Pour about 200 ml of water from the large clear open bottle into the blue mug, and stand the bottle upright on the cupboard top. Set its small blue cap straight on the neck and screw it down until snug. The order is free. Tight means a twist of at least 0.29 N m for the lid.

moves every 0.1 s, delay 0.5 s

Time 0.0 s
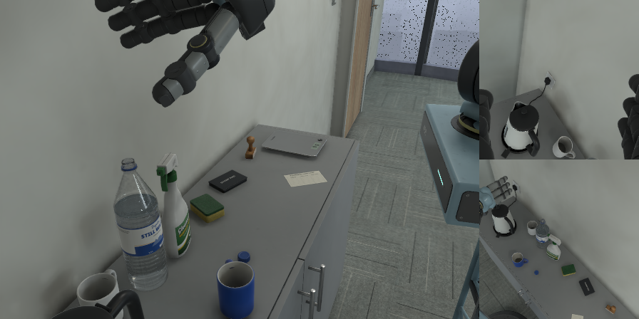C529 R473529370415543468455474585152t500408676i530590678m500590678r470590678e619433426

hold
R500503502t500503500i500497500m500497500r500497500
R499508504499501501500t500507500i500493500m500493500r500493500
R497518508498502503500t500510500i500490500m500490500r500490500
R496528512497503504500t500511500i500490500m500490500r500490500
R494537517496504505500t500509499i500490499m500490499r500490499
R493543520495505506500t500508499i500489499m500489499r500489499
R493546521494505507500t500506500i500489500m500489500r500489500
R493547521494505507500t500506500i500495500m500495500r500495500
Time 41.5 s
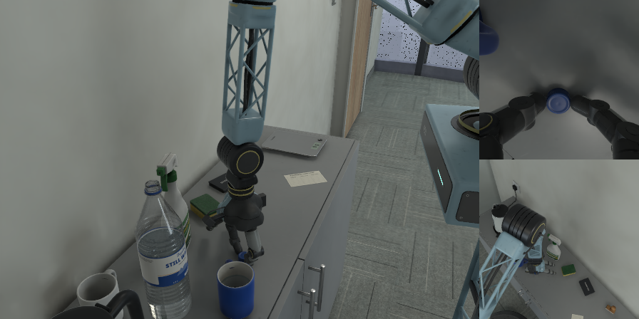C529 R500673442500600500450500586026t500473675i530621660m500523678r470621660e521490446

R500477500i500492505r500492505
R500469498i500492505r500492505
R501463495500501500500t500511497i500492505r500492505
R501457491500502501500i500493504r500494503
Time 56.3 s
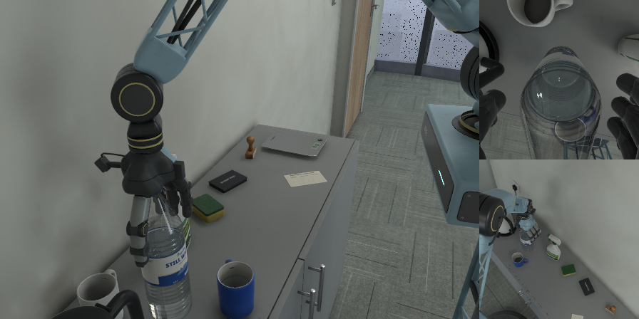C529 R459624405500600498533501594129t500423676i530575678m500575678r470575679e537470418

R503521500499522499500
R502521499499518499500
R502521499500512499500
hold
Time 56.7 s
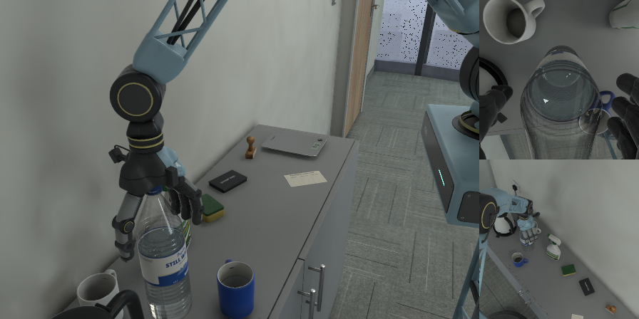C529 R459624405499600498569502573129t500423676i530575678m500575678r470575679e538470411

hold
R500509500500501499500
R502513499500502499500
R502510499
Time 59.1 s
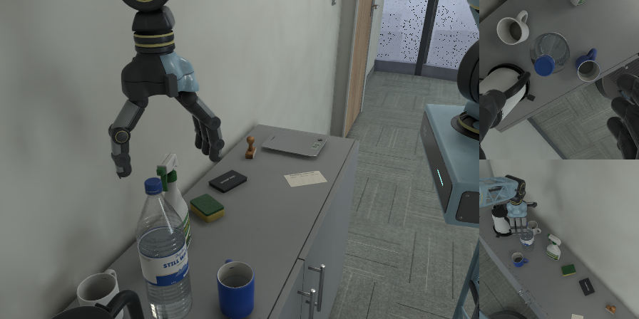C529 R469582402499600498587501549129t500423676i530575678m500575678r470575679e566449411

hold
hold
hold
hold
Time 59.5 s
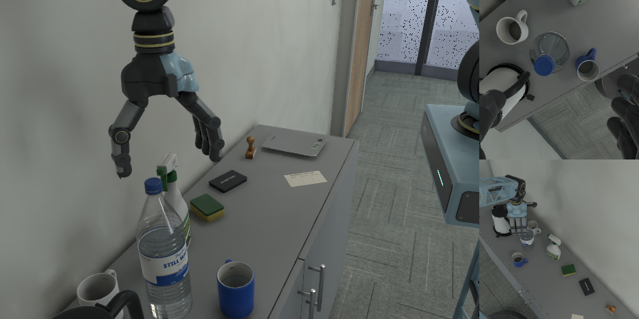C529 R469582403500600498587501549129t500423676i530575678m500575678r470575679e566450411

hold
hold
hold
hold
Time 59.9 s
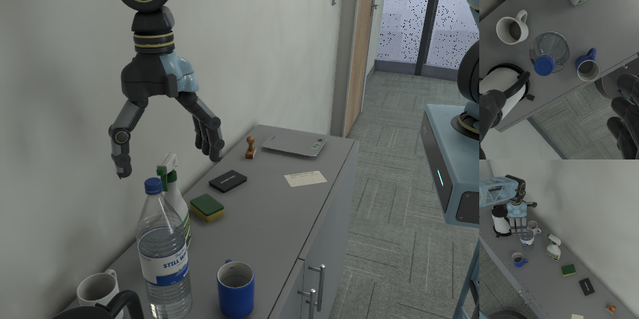C529 R469582402500600498587501549129t500423676i530575678m500575678r470575679e565450411

hold
hold
hold
hold
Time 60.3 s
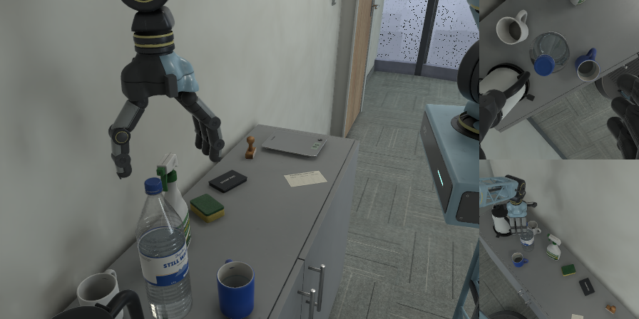C529 R469582402500600498587501549129t500423676i530575678m500575678r470575679e565450411

hold
hold
hold
hold
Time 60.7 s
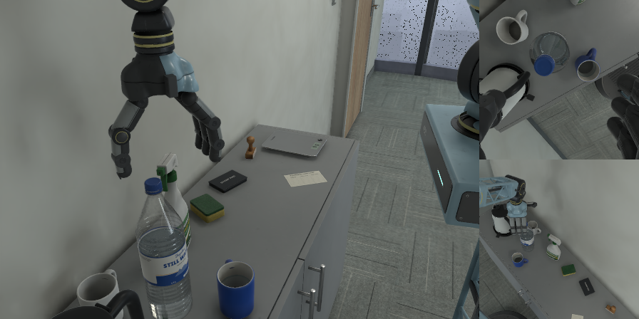C529 R469582402500600498587501549129t500423676i530575678m500575678r470575679e565450411

done
